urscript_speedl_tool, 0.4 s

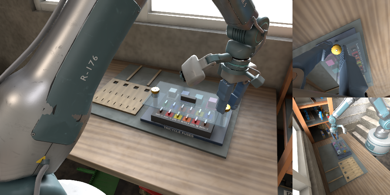R 217 462 549, -10 99 -4, -91 -11 -40, 26. Base. Camera 559, -2 60 80, 100 4 0

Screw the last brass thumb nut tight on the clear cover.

speedl(in_tool([-0.024, -0.011, -0.001, 0.00, -0.22, 1.96]), a=5)
rq_move(254)
set_base([0.000, 0.000, 0.000])
